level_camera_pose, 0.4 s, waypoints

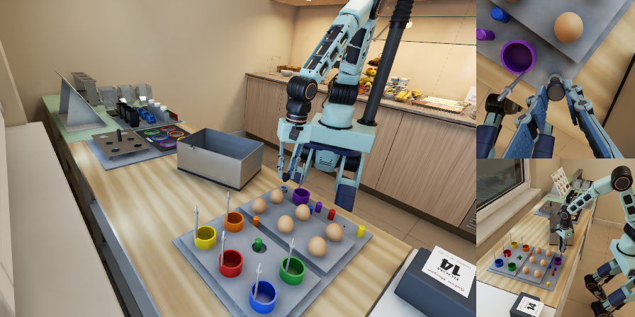R 193 405 724, -1 100 -1, -100 -1 -3, 26. Base. Camera 491, 3 45 89, 100 -7 0
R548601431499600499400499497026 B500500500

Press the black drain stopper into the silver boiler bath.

R541579435500600499400500504000
